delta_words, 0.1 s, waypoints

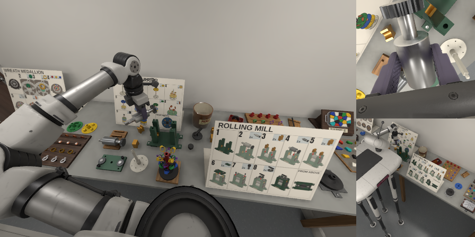R -167 378 398, 0 100 0, 66 0 -75, 43. Base. Head 9 46. Camera 1458, 0 72 70, 100 0 0

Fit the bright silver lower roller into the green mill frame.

R right 29 up 2 near 4 cw 13 close 10 B500500500 E499500
